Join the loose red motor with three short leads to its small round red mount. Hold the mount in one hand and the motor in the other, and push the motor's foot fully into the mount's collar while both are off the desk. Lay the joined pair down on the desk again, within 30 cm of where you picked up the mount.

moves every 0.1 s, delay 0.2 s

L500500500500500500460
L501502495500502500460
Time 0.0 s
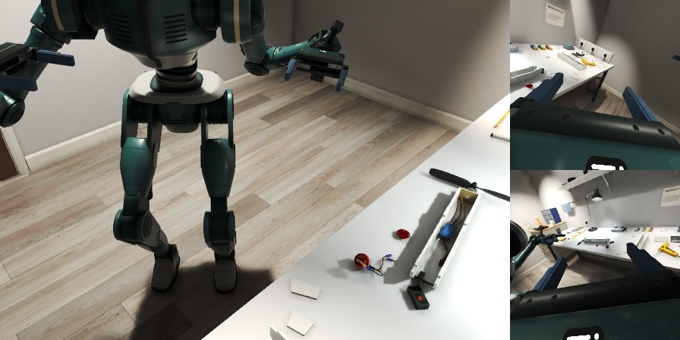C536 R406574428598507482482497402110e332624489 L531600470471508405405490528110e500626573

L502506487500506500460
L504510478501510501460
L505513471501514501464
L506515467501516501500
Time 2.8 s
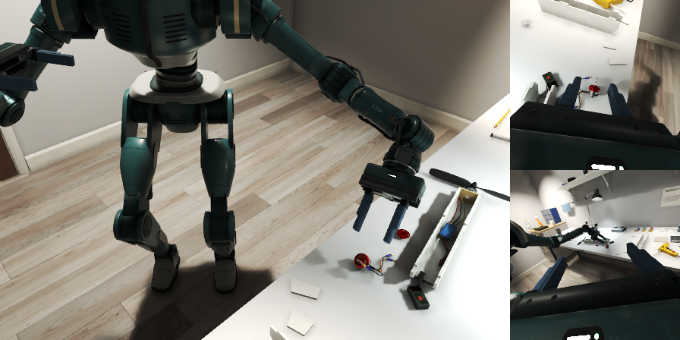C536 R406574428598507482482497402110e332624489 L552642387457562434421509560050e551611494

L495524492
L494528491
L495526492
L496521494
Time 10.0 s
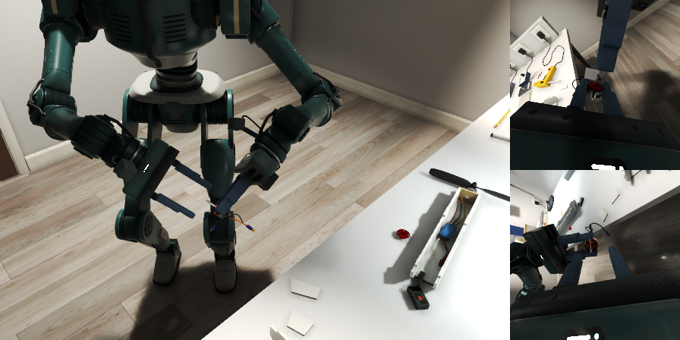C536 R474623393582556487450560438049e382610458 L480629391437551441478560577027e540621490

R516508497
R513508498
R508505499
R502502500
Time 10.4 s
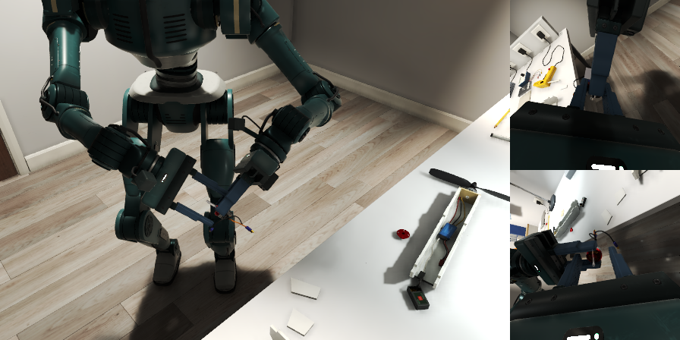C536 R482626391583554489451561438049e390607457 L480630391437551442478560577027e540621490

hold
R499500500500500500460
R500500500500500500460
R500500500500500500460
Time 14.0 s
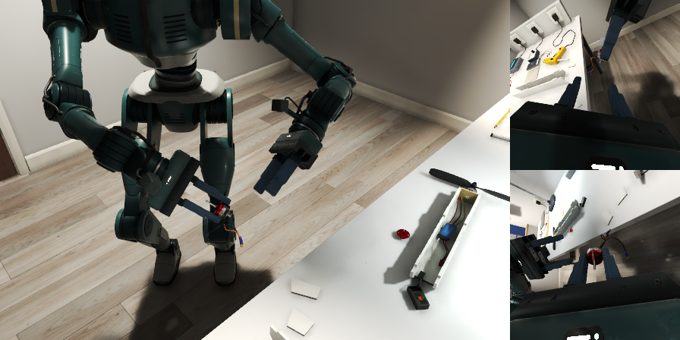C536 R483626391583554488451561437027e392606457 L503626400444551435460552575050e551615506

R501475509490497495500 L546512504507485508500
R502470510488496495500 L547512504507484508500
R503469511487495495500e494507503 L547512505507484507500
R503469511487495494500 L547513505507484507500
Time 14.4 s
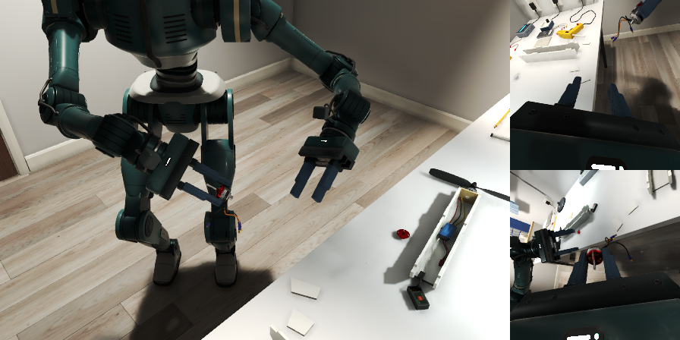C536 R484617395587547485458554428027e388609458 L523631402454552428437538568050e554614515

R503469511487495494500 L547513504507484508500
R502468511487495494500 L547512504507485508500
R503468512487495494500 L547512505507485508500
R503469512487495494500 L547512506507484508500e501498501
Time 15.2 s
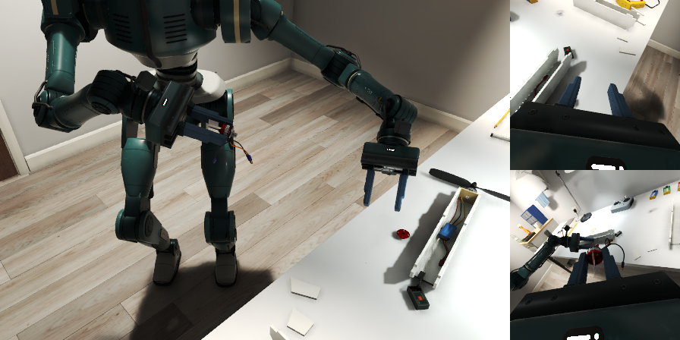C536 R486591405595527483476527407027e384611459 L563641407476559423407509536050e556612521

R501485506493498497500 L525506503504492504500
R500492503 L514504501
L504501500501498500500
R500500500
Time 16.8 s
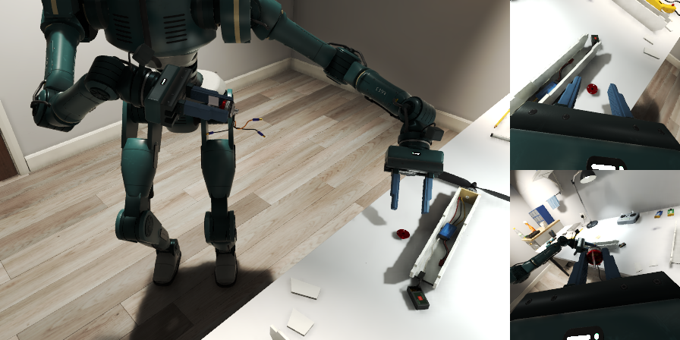C536 R486583408597520484481517403027e383611458 L577645408483563424402500522050e557609519

hold
hold
hold
hold
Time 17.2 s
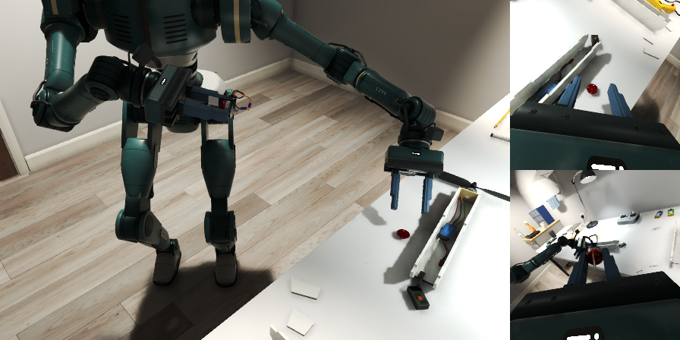C536 R486583408597520484481517403027e383611458 L577645408483563424402500522050e557609519

hold
hold
hold
hold
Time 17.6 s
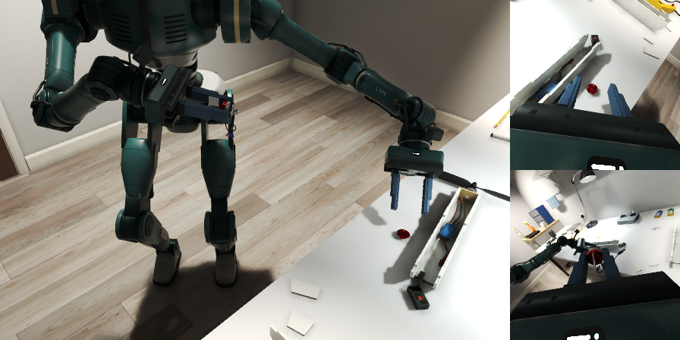C536 R486583408597520484481517403027e384611458 L577645408483563424402500522050e557609519

hold
hold
hold
hold
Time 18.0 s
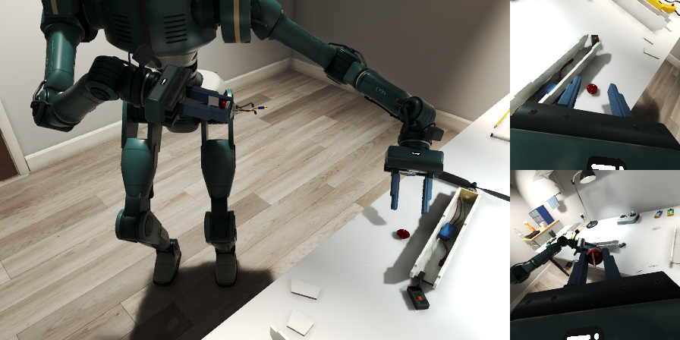C536 R486583408597520484481517403027e383611458 L577645408483563424402500522050e557609519

hold
hold
hold
hold
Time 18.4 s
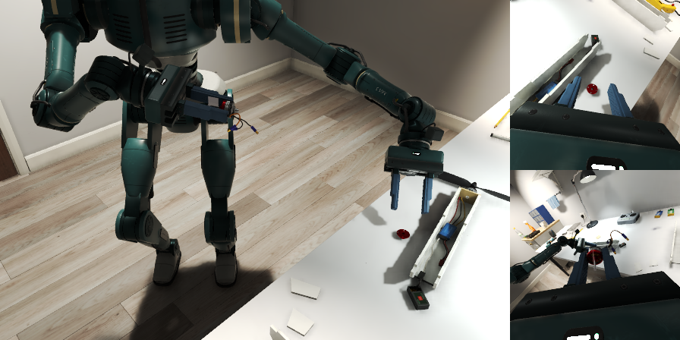C536 R486583408597520485481517403027e383611458 L577645408483563424402500522050e557609519

hold
hold
hold
hold
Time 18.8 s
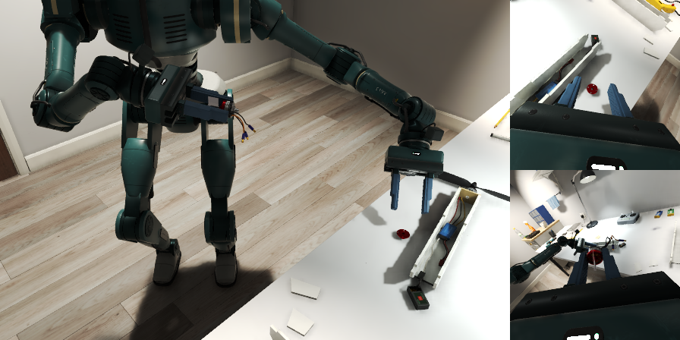C536 R486583408597520484481517403027e383611458 L577645408483563424402500522050e557609519

hold
hold
hold
hold
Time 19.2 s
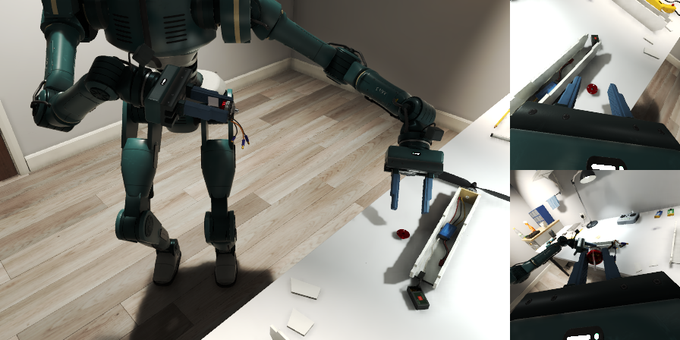C536 R486583408597520484481517403027e383611458 L577645408483563424402500522050e557609519

hold
hold
hold
hold
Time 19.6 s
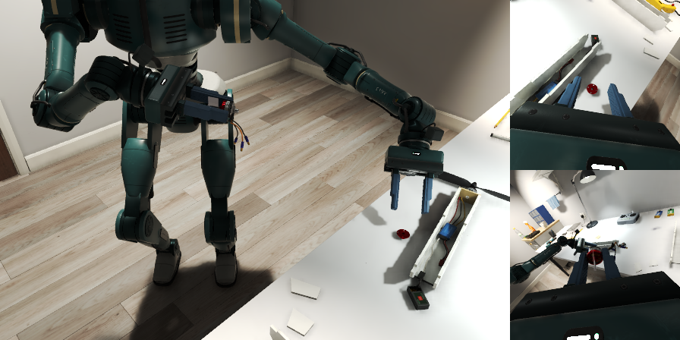C536 R486583408597520484481517403027e383611458 L577645408483563424402500522050e557609519

hold
hold
hold
hold
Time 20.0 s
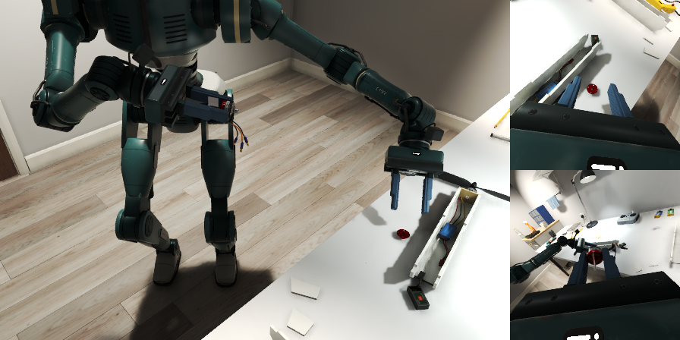C536 R486583408597520484481517403027e383611458 L577645408483563424402500522050e557609519

hold
L499509497
L498518494
L498524492
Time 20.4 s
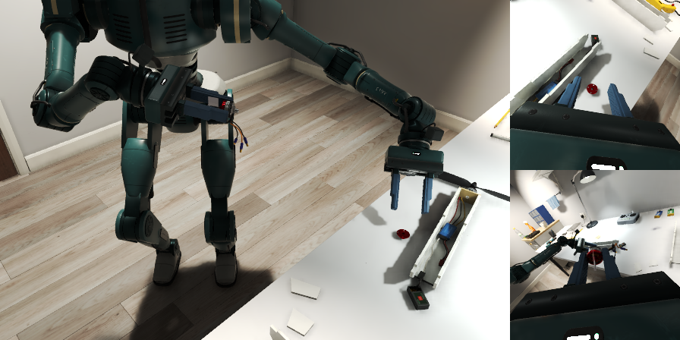C536 R486583408597520484481517403027e383611458 L577645408483563424402500522050e557609519

L498524492
L498520493
L499515495
hold
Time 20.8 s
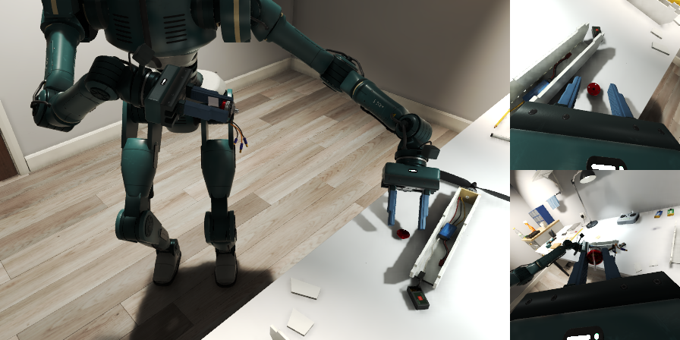C536 R486583408597520484481517403027e383611458 L576655405483563424402500522050e555613515

L500503500
L500500500
hold
hold
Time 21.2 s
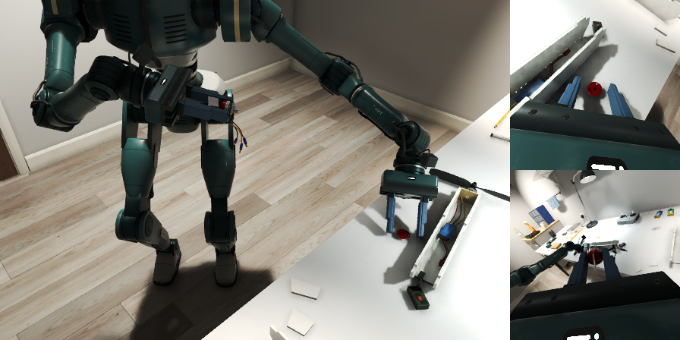C536 R486583408597520484481517403027e383611458 L576658404483563424402500522050e553615513

hold
hold
hold
hold
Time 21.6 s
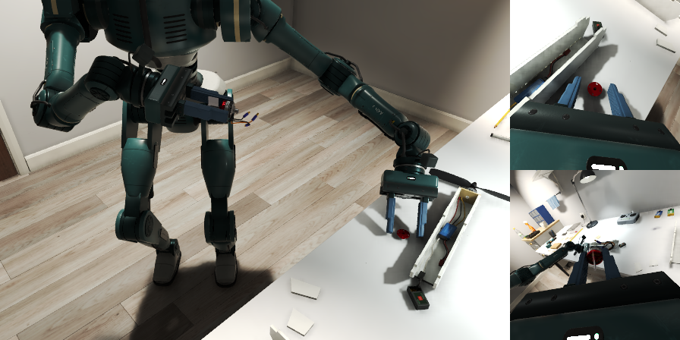C536 R486583408597520484481517403027e383611458 L576657404483563424402500522050e553615513

hold
hold
hold
hold
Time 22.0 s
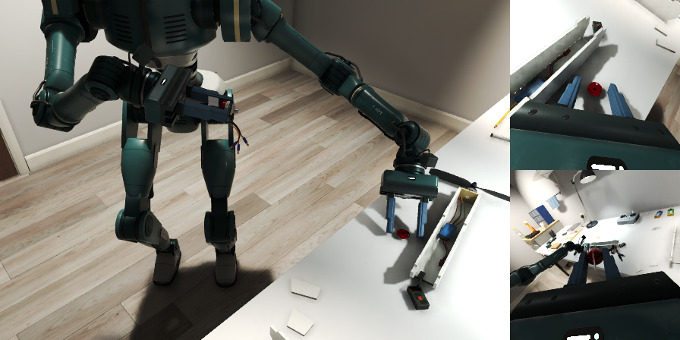C536 R486583408597520484481517403027e383611458 L576657404483563424402500522050e553615513

hold
hold
hold
hold
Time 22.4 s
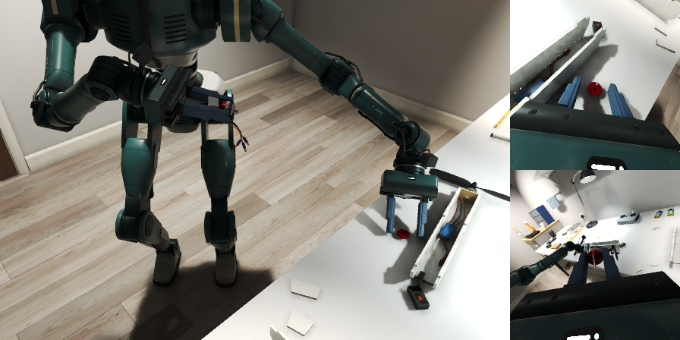C536 R486583408597520484481517403027e383611458 L576657404483563424402500522050e553615513

hold
hold
hold
hold
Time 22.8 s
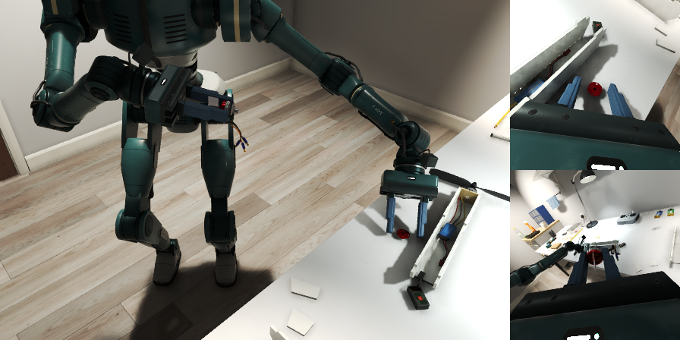C536 R486583408597520484481517403027e383611458 L576657404483563424402500522050e553615513

L500501500
L499501500500500500460
L499501500500500500460
L500500500500500500460
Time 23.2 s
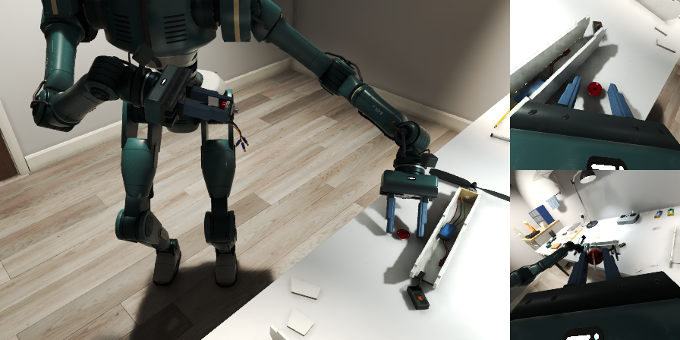C536 R486583408597520484481517403027e383611458 L576658404483563424402500522050e553615513

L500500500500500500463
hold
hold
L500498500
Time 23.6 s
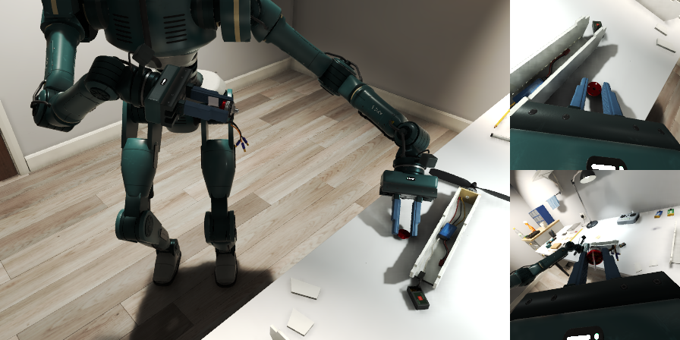C536 R486583408597520484481517403027e383611458 L576658404483563424402500522026e553615513

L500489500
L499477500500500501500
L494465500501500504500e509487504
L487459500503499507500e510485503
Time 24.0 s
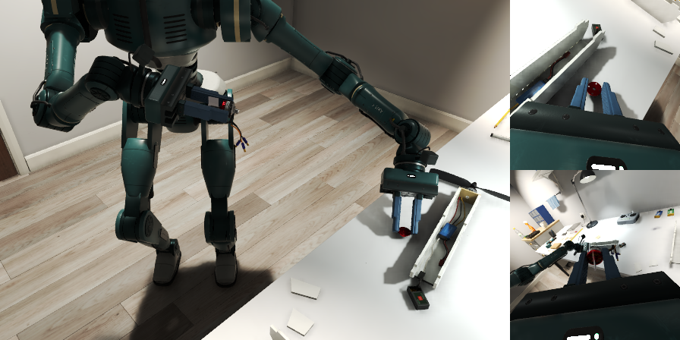C536 R486583408597520484481517403027e383611458 L576655404483563424402500521026e554614514

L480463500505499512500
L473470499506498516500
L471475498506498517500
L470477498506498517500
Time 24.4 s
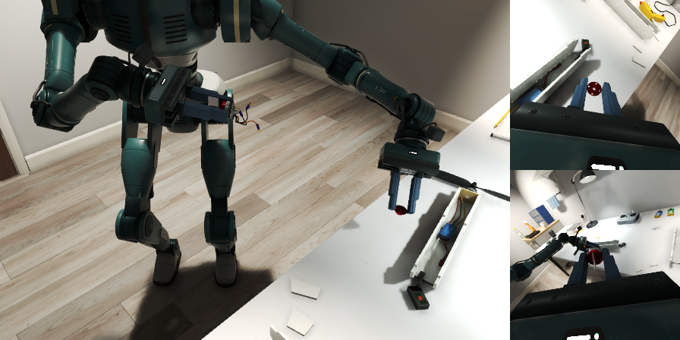C536 R486583408597520484481517403027e383611458 L569639404476564427403486519027e558608515

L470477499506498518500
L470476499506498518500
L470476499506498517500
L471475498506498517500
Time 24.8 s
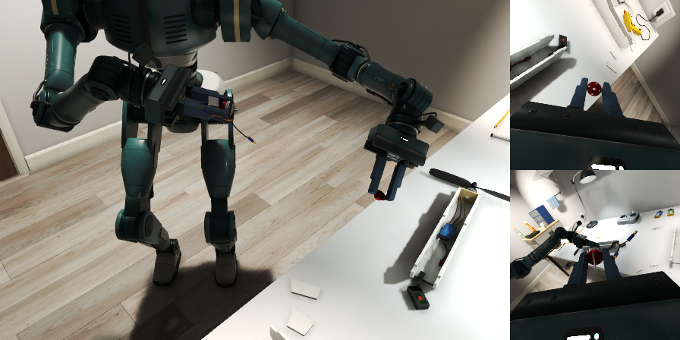C536 R486583408597520484481517403027e383611458 L557629403463563432409461513027e559605513

L471476498506498517500
L471476499506498518500
L471475499506497518500e497503493
L471476499506497517500e497503492
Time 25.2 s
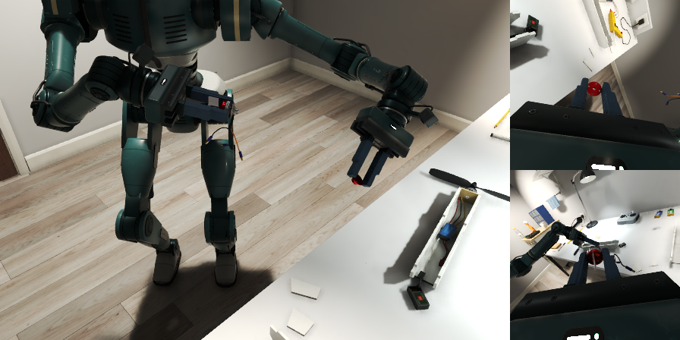C536 R486583408597520484481517403027e383611458 L544619402450558435421438505026e560603510

L471476498506498517500
R500500500 L471475498506498518500
L472475498506498517500
L471475498506498517500
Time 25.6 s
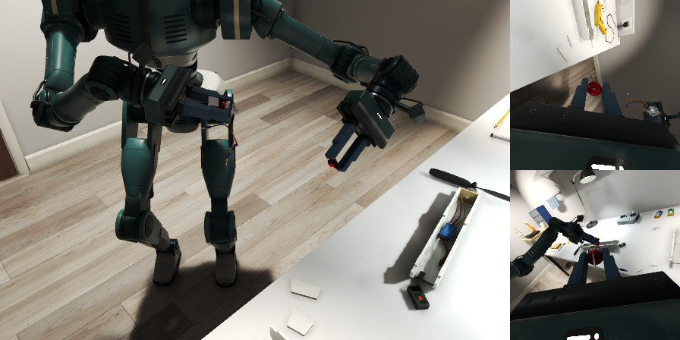C536 R486583408597520484481517403027e383611458 L532609401439550438440420496026e559603507

L472475498505497517500
L472475498506497518500
L472475498506498518500
L471475498506498517500
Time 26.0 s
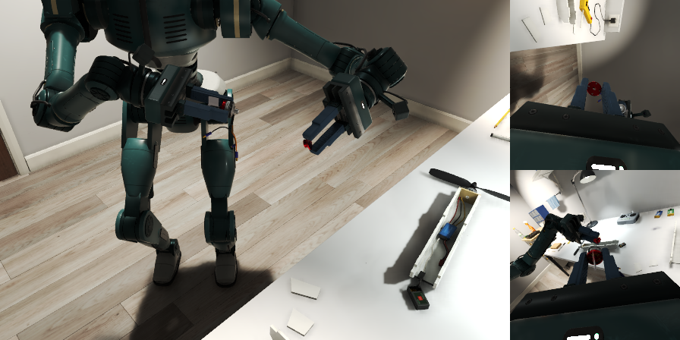C536 R486583408597520484481517403027e384611458 L520598400431538439462409486026e558604504

L470479500505498515500
L467482501504498513500
L469490503502499508500e496506496
L475497504e497505498
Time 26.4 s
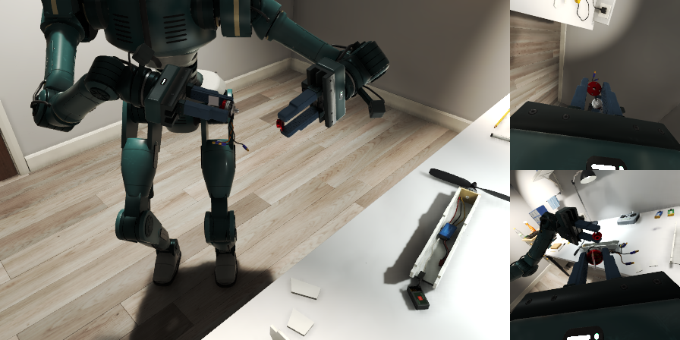C536 R486583408597520484481517403027e384611458 L507588400425526439485404477026e557605501

L485500503e498503500
hold
hold
hold
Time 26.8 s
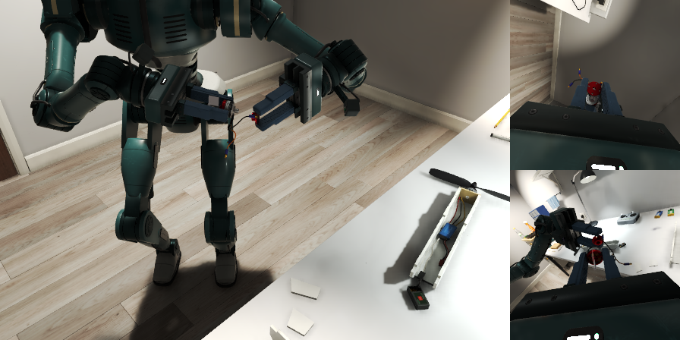C536 R486583408597520484481517403027e384611458 L498587401424523439489403476026e556607500

hold
L500500500
hold
hold
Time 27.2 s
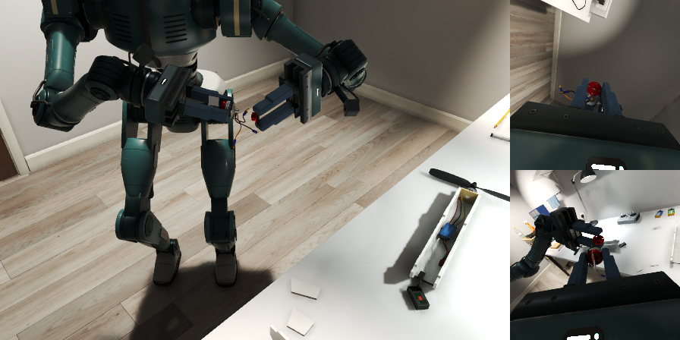C536 R486583408597520485481517403027e383611458 L498587401424523439489403476026e555607500

hold
hold
hold
hold
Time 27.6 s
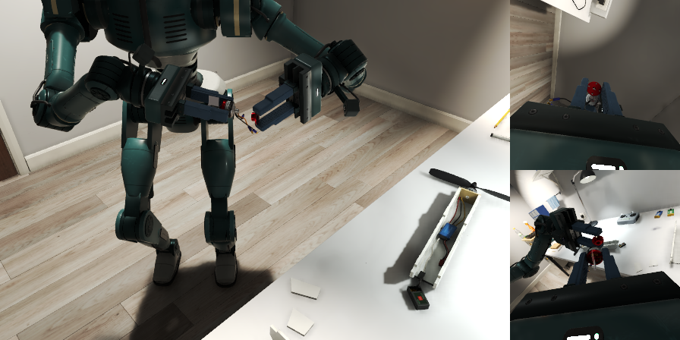C536 R486583408597520484481517403027e384611458 L498587401424523439489403476026e555607500

hold
hold
hold
hold
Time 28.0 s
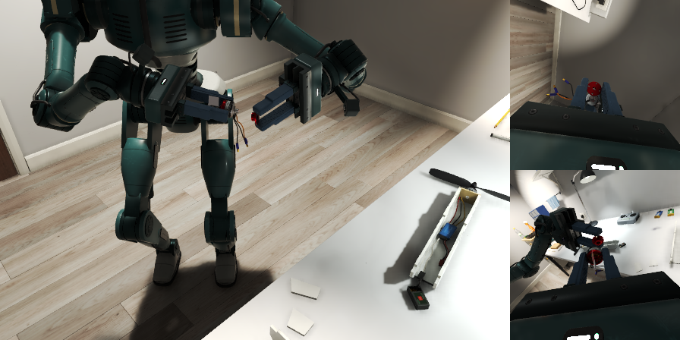C536 R486583408597520484481517403027e383611458 L498587401424523439489403476026e555607500

hold
hold
hold
hold
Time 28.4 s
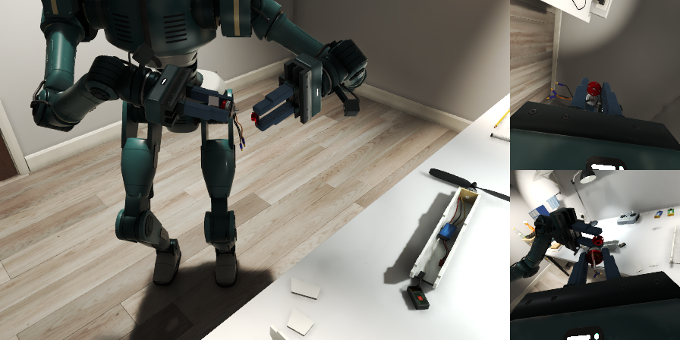C536 R486583408597520484481517403027e383611458 L498587401424523439489403476026e555607500

hold
hold
hold
hold
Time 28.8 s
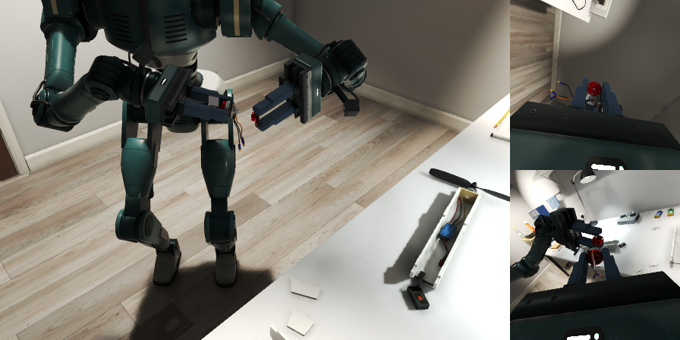C536 R486583408597520484481517403027e383611458 L498587401424523439489403476026e555607500

R506503496500501500500
R513506492500502500500
R514505492500502500500
R511501495
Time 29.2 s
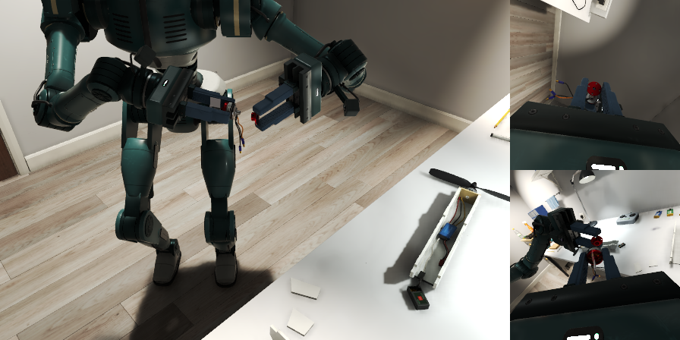C536 R488584407597520484480517404027e384610458 L498587401424523439489403476026e555607500

R507500498
R504500500
R502499499
R502498499
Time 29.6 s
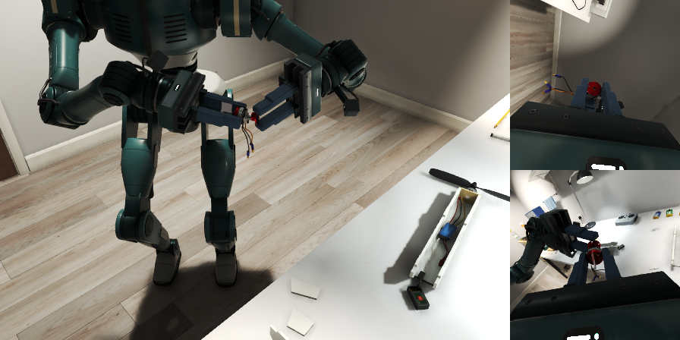C536 R492584405596520482479517404027e388609458 L498587401424523439489403476026e555607500

R501497499
R501497500
R501496499
R501497499
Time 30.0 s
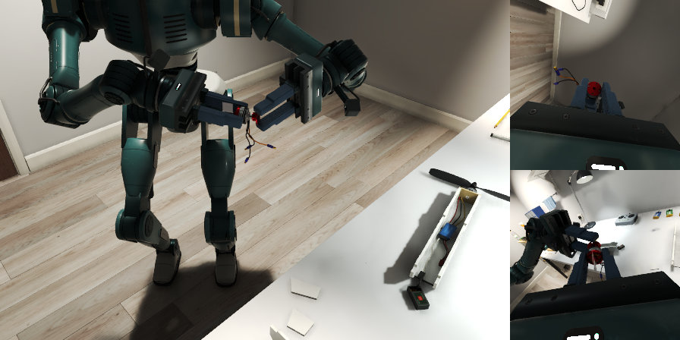C536 R493584405596520482479517404027e389608458 L498587401424523439489403476026e555607500

R501498499499501497500
R501499500498502494500
R501501500498502491500
R502502500498502489500
